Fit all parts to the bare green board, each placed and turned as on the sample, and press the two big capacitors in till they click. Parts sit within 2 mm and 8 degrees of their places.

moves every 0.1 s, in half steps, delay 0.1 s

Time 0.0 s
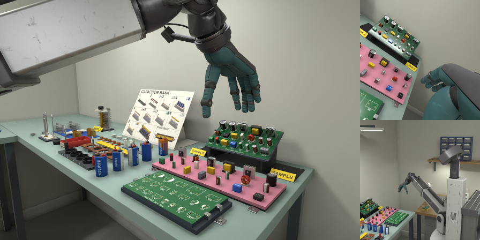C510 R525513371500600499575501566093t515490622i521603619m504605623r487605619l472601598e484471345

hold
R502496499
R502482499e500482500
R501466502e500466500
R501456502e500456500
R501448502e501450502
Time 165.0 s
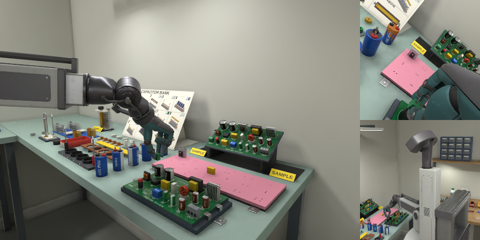C510 R480556423499600500567501574009t515536621i523559622m506560623r492528564l483531557e439503391

B454492500
B460492500
B472494500
hold
hold
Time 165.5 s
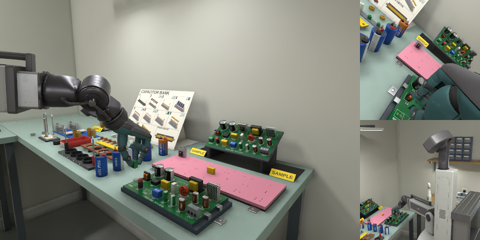C510 R466555406500600500567500574009t515536621i523559622m506560623r492528564l483531557e428503377

hold
hold
hold
hold
R503500501
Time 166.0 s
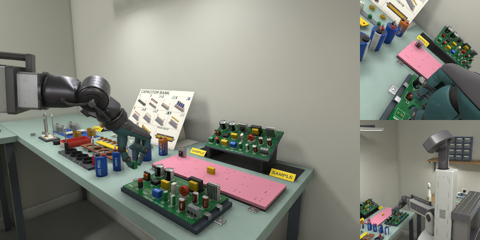C510 R467555406500600500567500574009t515536621i523559622m506560623r492528564l483531557e428503377

hold
hold
hold
R500522500502502499500
R498544501
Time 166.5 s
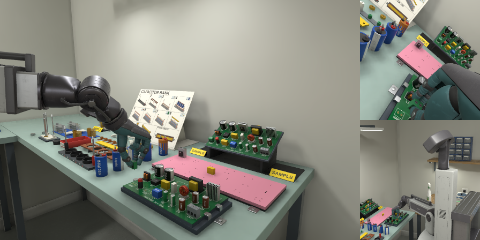C510 R467557406500600501567499574009t515536621i523559622m506560623r492528564l483531557e427504377

R498550501501502497500
R500542500501504497500
R500530500
R500518500
hold
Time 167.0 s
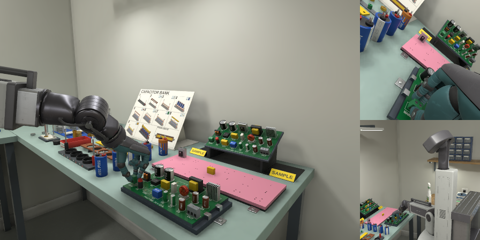C510 R466567406501600502569498573009t515536621i523559622m506560623r492528564l483531557e426513377

R503502501
hold
hold
R500502500t500507498i500497499m499495498
R500504500t500502499i500499499m500498499r500500499
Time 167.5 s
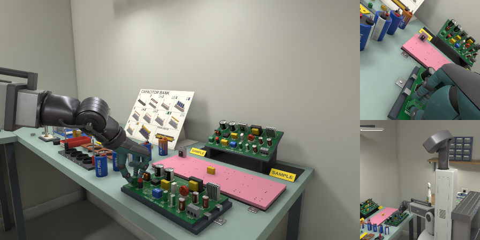C510 R467567406501600502569498573009t515535621i523559622m506560623r492528564l483531557e426513377

R503504501t500499500i500501500m500501500r500500501
Rr499500500
Ri500501500m500501500r500500499
Rt500499500i500501500m500501500r500500499
Rt500497500i500503501m500503500
Rt500496500i500504501m500504500
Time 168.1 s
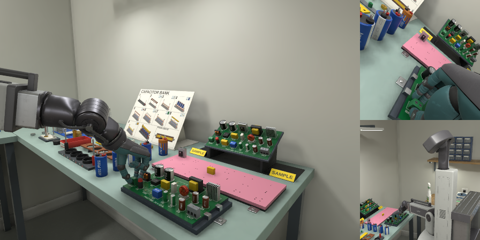C510 R467568406501600502569498573013t515533622i524561622m506562623r492528565l483531557e426513377

Ri500504500r500500503l500500504
R500496500t500499500i500501500m500501500
R501470502t500497500i500503500m500503500r499502508l500500507
R505446509i500503500r499501506l500501509
R522450539
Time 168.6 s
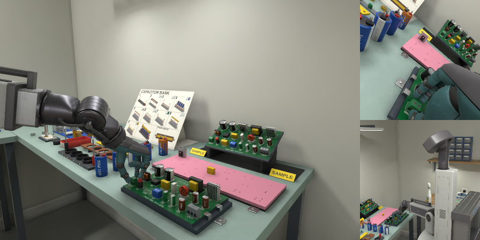C510 R467563407501600502569498573022t515529621i524566623m506566623r492529571l483531563e426508378

R542466574500498500500m500501500r500501503l499501504
R555484595r500501503l500501502
R561496604l500501502
R560500608501500502500r500501502
R560500608501498502500l500500502
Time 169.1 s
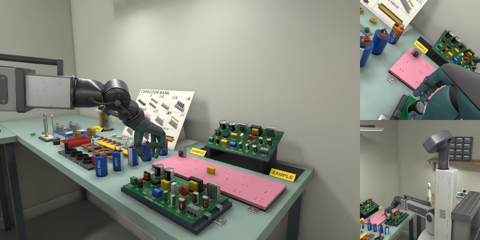C510 R479557429501600501568499573025t514528622i524568623m506568623r492531577l482532568e442504399

R560500608500498500500l500500502
R560502608
R560502608
R559502606500498500500
R551502590
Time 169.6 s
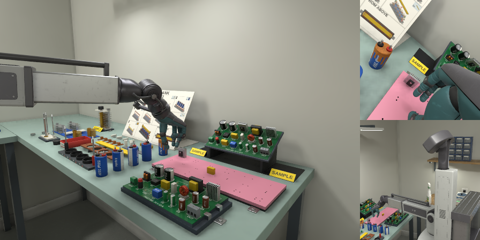C510 R497557462499600500567501574025t514528622i524568623m506568623r492531578l482532570e460504427

R540502569
R522500537
hold
hold
hold
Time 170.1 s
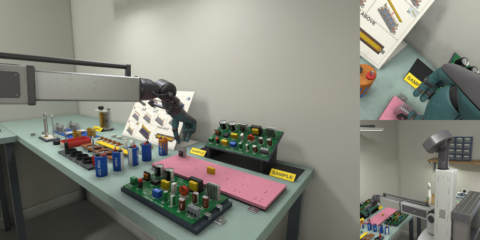C510 R502557471500600500567500574025t514528622i524568623m506568623r492531578l482532570e466505435

hold
hold
hold
R501502497
hold
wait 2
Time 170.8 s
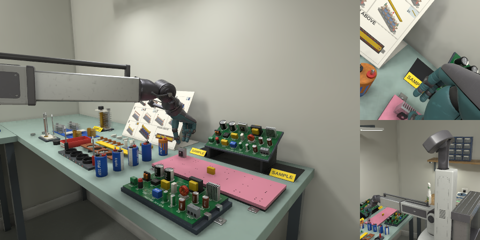C510 R502557471500600500567500574025t514528622i524568623m506568623r492531578l482532570e466505435

R502518499
R504538499
R504538499
R502528499
R499518498
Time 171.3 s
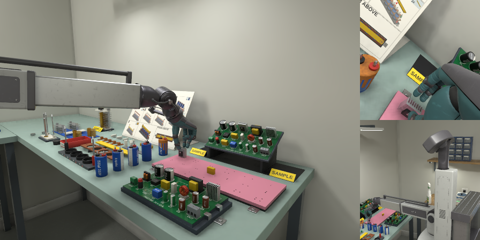C510 R503565471500600500567500574025t514528622i524568623m506568623r492531578l482532570e466511435

hold
hold
Rt501501501i500497500m500498500
Rt501504500i500493499m500495500
Ri500493499
Rt500505500i500495499m500495500
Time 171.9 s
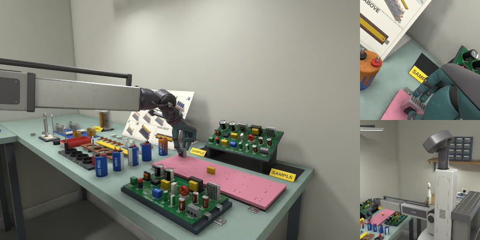C510 R503565471500600500567500574018t515530622i524562623m506564623r492531578l482532570e466512434

Rm500496500
Rt500504500
Rt500502499i500502500m500499499
Rt501507497i499499500m500497498r500499497l501500498
Rt501510496i499497500m500495498r500499496l502499496
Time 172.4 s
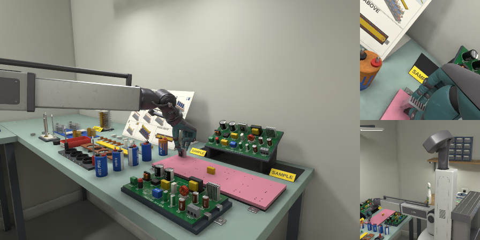C510 R503565471500600500567500574013t515533622i524561622m506561623r492531578l482532570e466512434

Ri499496499r500499496
Rt500509497i499494499m499494498r500499496l502499496
Rm499494498r500499496l501499496
R502502499r500499496l501499496
Ri500495499r500499496l501499496
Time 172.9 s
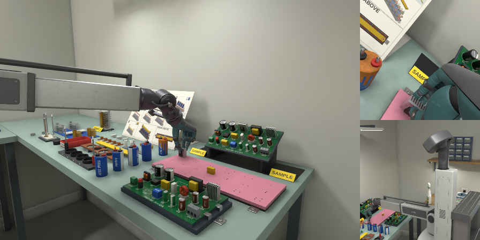C510 R503565471500600500567500574010t515535621i523560622m506560622r492530572l483531563e466512434

R500502500i500496499r500499496l501500497
Rr500499496l500500497
Rr500499496
R500500500
R502486499r500500497l500501499
R502466499
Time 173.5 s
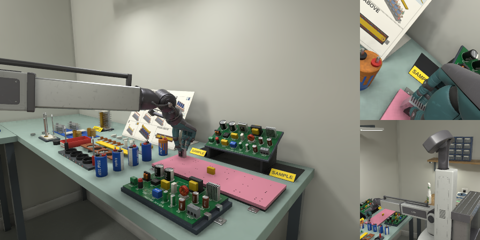C510 R503564471500600500567500574010t515535621i523560622m506560622r492528566l483530558e466511434

R500442489
R500430470r500501498
R500450430
R498480394
R498496377
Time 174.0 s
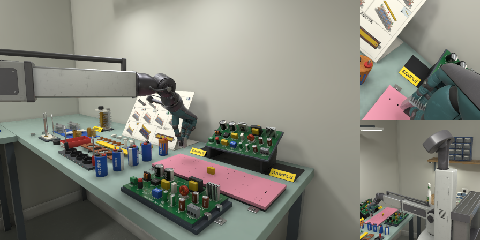C510 R502551453500600500567500574010t515535621i523560622m506560622r492529565l483531557e465500421

R500500375
R500502375
R500502377
R500500377
R500502383
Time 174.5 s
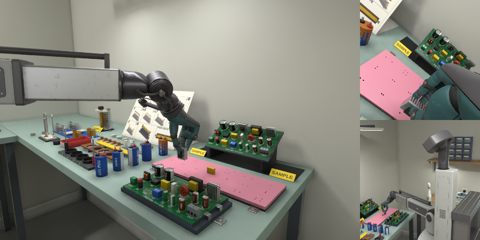C510 R502551421500600501567499574010t515535621i523560622m506560622r492529565l483531557e463500391

R499520409
R501534442
R501524474
R500510494
hold
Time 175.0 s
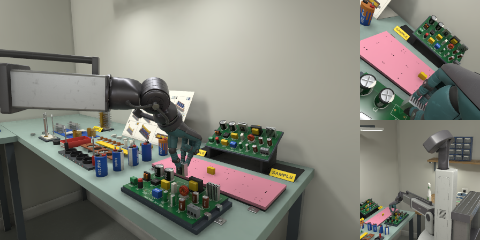C510 R502557407500600500567500574010t515535621i523560622m506560622r492529565l483531557e462504379

Rt500509498r499500498l501500500
hold
hold
hold
R501498504
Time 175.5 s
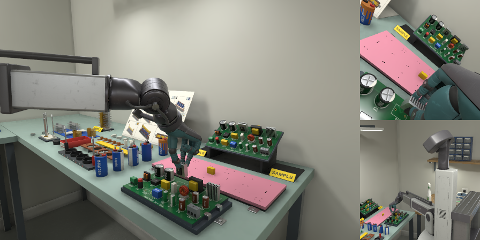C510 R502556407500600500567500574010t515535622i523560622m506560623r492529564l483531556e462504379

hold
hold
hold
R501518502496498506500
R501536504491496512500
R504532505
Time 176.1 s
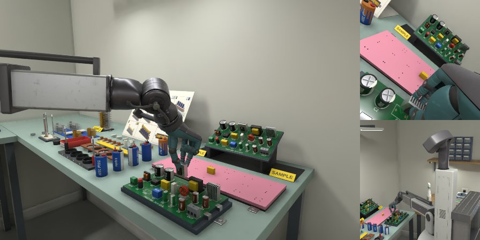C510 R501560407495600497566505575010t515535622i523560622m506560623r492529564l483531556e464506381

R503518503
R500508500
R500504500499500503500
hold
R501504502500500500500
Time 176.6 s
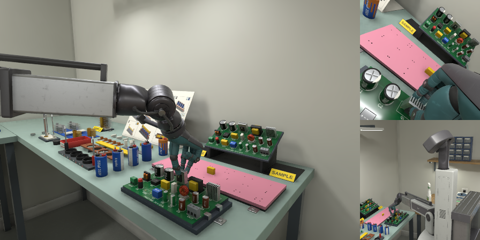C510 R502562408494600496565507575010t515535622i523560622m506560622r492529564l483531556e466508381

hold
hold
R501500502
R501496502
R500496500
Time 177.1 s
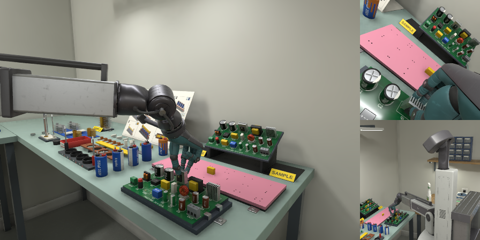C510 R502562408494600496565507575010t515535622i523560622m506560623r492529564l483531556e465507381

hold
hold
hold
R501502502498500501500
R501502502497500503500
R501504502
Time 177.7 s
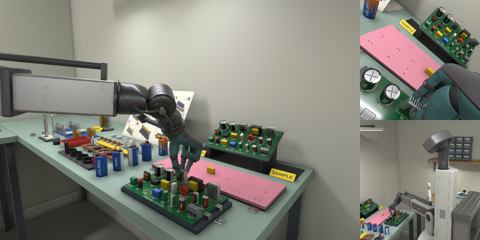C510 R502562408494600495565508575010t515535622i523560622m506560623r492529564l483531556e466507382

R501504502
hold
R501502502
hold
R500502500
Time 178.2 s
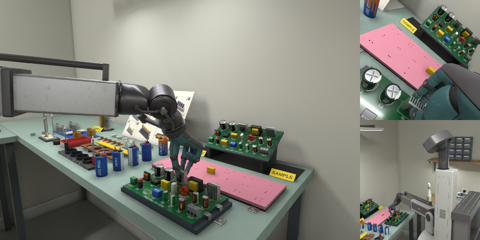C510 R502563408493600495565509575010t515535622i523560622m506560622r492529564l483531556e466508382

hold
hold
R501502502t500507497m500496498r500500499l500500501
R501506502t500502499i500499500m500499500l500500501
Rt500499500i500501500m500501500r499500500l501500500
Rr499500500l501500500
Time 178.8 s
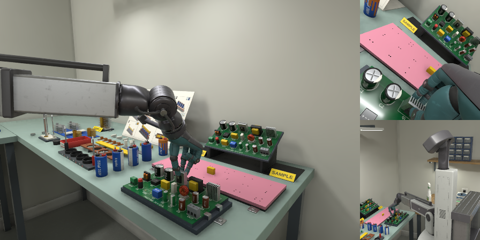C510 R502563408493600495565509575012t515533622i523560622m506560623r492529564l483531556e466508382

Ri500501500m500501500r500500499
Rt500499500i500501500m500501500r500500499
Rt500497500i500503500m500503500
Rt500494500i500505500m500505500r500500503l500500504
Rt501496500r500499505l500500508
Rr500501508l500500506
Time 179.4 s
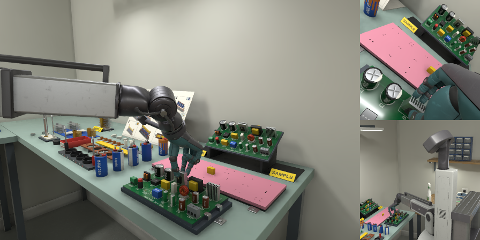C510 R501563408493600495565509575022t515528622i523565623m506566623r492528567l482531560e466508382

R503496501i500502500m500501500l500501508
R508470505m500501500r500501504l500501506
R518448515501500497500r500501503l500502504
R545458543502500495500r499501503l500501502
R574482569504502494500l500501502
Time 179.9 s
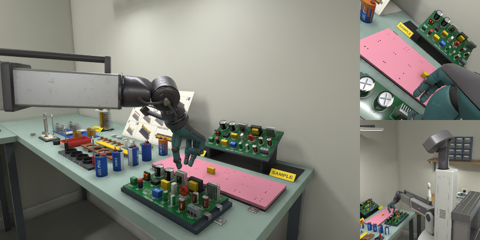C510 R506556412494600496565507575024t515528622i523567623m506567623r492530576l482532568e470502386

R590496580504502494500r500501502l500500503
R587504577506502494500l500500502
R565524557506502494500r500501501
R538542535l500500501
R516532515
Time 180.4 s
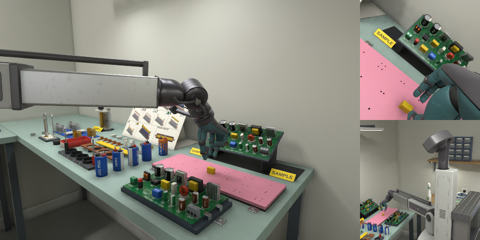C510 R526560430498600499567501575024t515528622i523567623m506567623r491531578l482532570e487507399

hold
R500500500
hold
R500504500
R500520500499500498500
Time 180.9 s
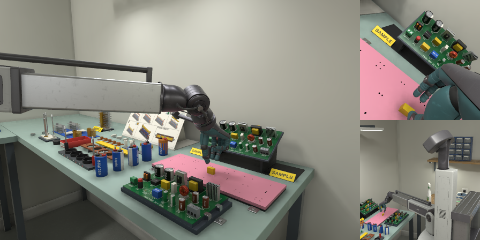C510 R526562430499600500567501575024t515528622i523567623m506567623r491532578l481532570e487509400

R502536499
R502538499
R500530500
R500516500
hold
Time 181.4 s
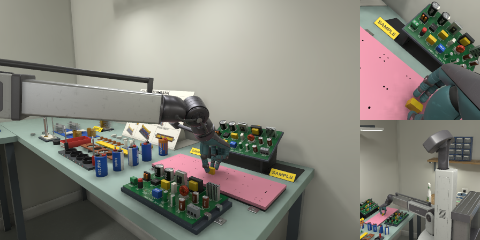C510 R526570430500600500567501575024t515528622i523567623m506567623r491532578l481532570e487516400

hold
Rt500502500m500499500
Rt500505500i500497500m500495500
Rt500505500i500494500
Rt500505500i500492499m500495500
Rt500505500i500496500m500495500
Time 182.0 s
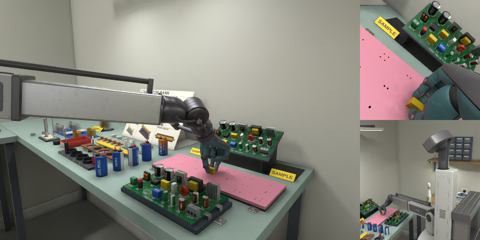C510 R526570430500600500567500575014t515533622i523562623m506562623r491532578l481532570e487516400

Ri500498500
Rt499500500i500499500
Rt500502499i500501500
Rt500507497i500499500m500497498r500499497l501500498
Rt501512495i499497499m500495497r500499496l502499496
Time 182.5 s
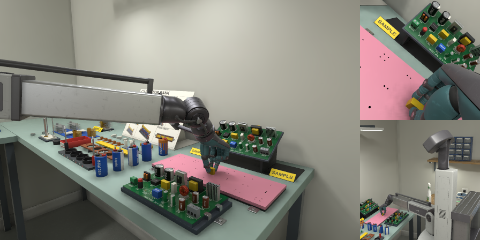C510 R526570430500600500567500575009t516536622i524561623m506559623r491531577l482532569e487516400

Ri499496499m500494497r500499496
R500502500r500499496l502500496
R500504500t500509497i499495499r500499496l502500496
Rm499493498r500499496l501500496
Rr500499496l501499496
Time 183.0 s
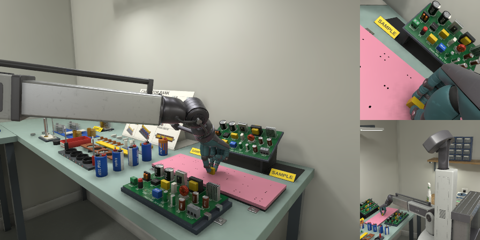C510 R526570430500600500567500575008t516537621i523560622m506559622r492530572l484531563e487516400

Ri500496499r500499496l500499496
Rm500494497r500499496
R500500500r500499496l500500498
R500486500r500500496l501501498
R500466500
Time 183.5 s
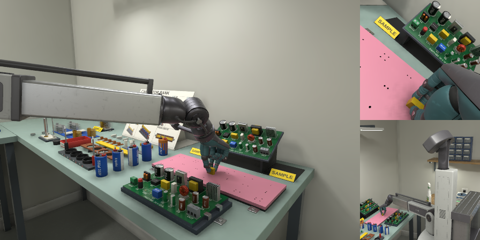C510 R526569430500600500567500575008t516536621i523560622m506559623r492528567l483530558e487515400

R497440499
R488424491r500500497
R456442467
R422470443
R404488433
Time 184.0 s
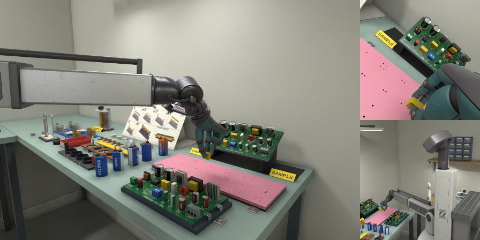C510 R517554423500600500567500574008t516536621i523560622m506559622r492528565l484531556e477502393

R400496430
R400500428
R400502428
R399504426
R405508432
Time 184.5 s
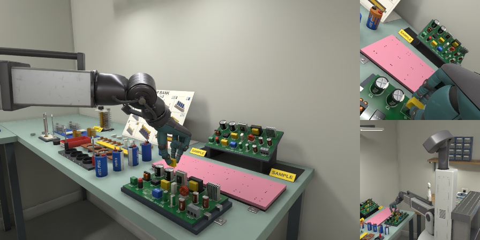C510 R489554403501600500567500574008t516536621i523560622m506559622r492528565l484531556e449502375

R431528450
R463548473
R486536490
hold
hold
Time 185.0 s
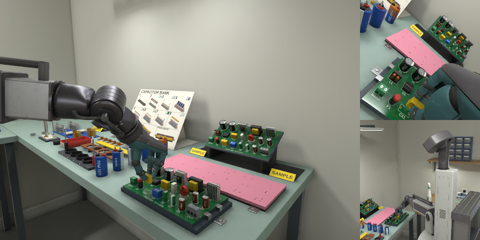C510 R479561395500600500567500575008t516536621i523560622m506559622r492528565l484531556e439507369

hold
R500518500500494500500
R500534500503488501500
R501532502503492501500
R503520501
hold
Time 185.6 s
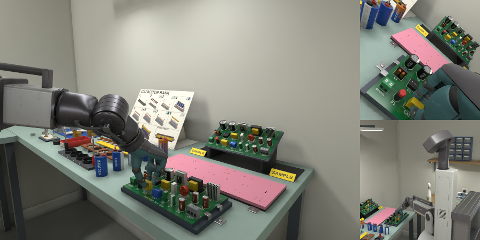C510 R478567396500600501562500578008t516536621i523560622m506559622r492528565l484531556e440513368

R500502500
hold
hold
R503504501t500507497i500497499m500496498
R501506502t500502500i500499500m500499500r500500499
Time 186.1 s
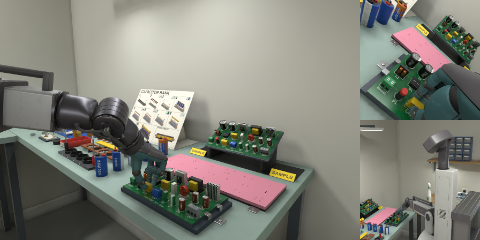C510 R478567396500600501562500578008t516536621i523560622m506559622r492528565l484531556e440513368

Rt500499500i500501500m500501500r500500499l501500500
Rr499500500l499500500
Ri500501500r499500500l500500501
Rt500499500i500501500m500501500r500500499l500500501
Rt500497500i500503501m500503500r501500500l501500500
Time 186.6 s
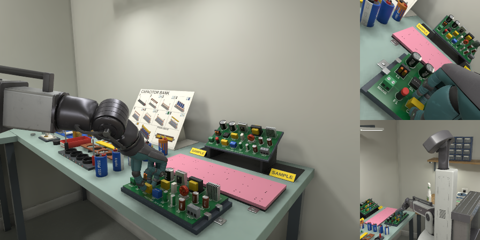C510 R478568396500600501563500578011t515535622i524561623m506560623r492528565l483531556e440513368

Rt500496500i500504501m500504500
Rm500504500r500500503l500500502
Rt500498500r499501505l499500505
R503492501r499501505l499501510
R503468501t500499500r499502508l499501510
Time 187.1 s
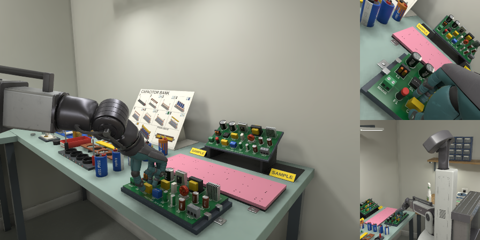C510 R478567396499600501563500578019t515531622i524565623m506565623r492529569l483531560e440513368

R500444500500504500500t500498500i500502500m500502500r500501503
R501432502500518500500t500494500i500505500m500505500r500501503l500500504
R501436504500538500500t500491500i500508499m500508500r500501503l500501503
R500456506500564500500t500492500i500508499m500508500
R499474509498582501500m500505500l500501502
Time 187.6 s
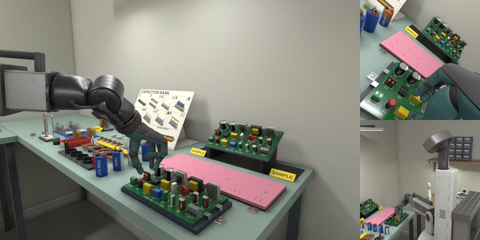C510 R478552396500600501583500556035t515522622i524573623m506573623r492531577l482532569e434500372

R501480508498588501500
R502482510500590500500
R502482510500590500500
R501480508498590501500
R501480508498590501500
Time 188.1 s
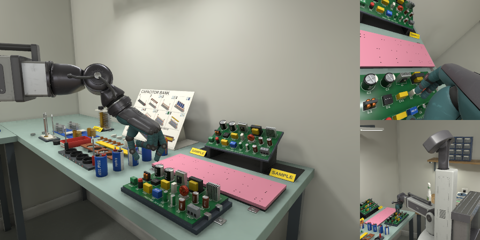C510 R478546398500600501597501475040t515520622i524575623m506575623r492531578l482532570e428495392

R503482508498590501500
R503482508496588501500
R501482508497584503500
R500486506499572503500
R501492504499552503500
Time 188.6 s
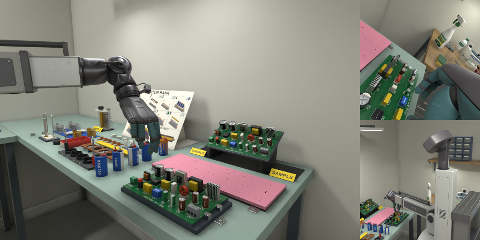C510 R478540400501600500550500413040t515520622i524575623m506575623r492531578l481532570e439491410

R503496501499526503500
R503500501
hold
hold
hold
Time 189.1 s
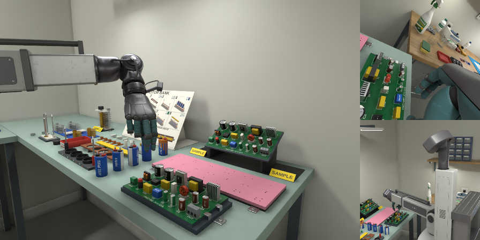C510 R478540400500600500539500408040t515520622i524575623m506575623r492531578l482532570e442490412

hold
hold
R502502499
hold
hold
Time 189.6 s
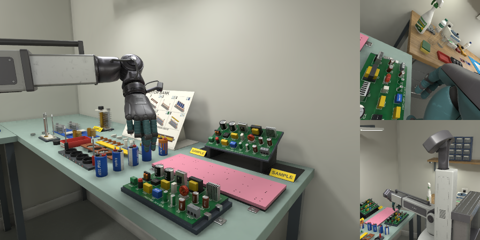C510 R478540400500600500539500408040t515520622i524575623m506575623r492531578l482532570e442490412

hold
hold
hold
hold
hold
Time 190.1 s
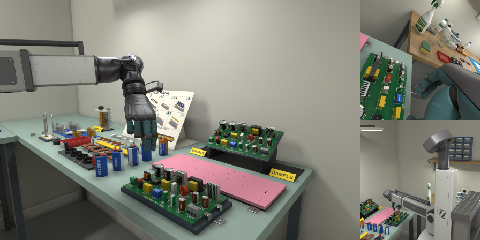C510 R478540400500600500539500408040t515520622i524575623m506575623r492531578l482532570e442490412

done
